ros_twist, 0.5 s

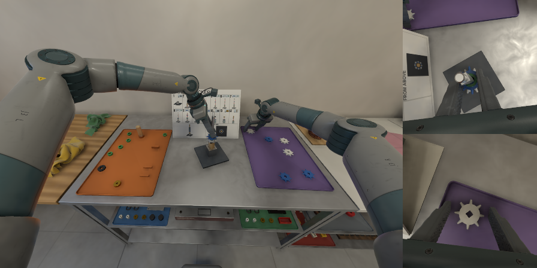R 877 -312 20, 42 7 -91, 18 -98 0, 74. L 660 -43 164, 1 -42 -91, -100 0 0, 25. Base. Head 1 40. Camera 143 1 588, 77 2 -64, 2 -100 0

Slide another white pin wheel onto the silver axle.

right_twist: {linear: {x: 0.000, y: 0.000, z: 0.000}, angular: {x: 0.00, y: 0.00, z: 0.00}}
right_gripper: {position: 0.074}
left_twist: {linear: {x: -0.002, y: -0.001, z: -0.001}, angular: {x: 0.00, y: 0.00, z: 0.00}}
left_gripper: {position: 0.020}
cmd_vel: {linear: {x: 0.000, y: 0.000}, angular: {z: 0.000}}
head: {pan: 0.00, tilt: 0.00}
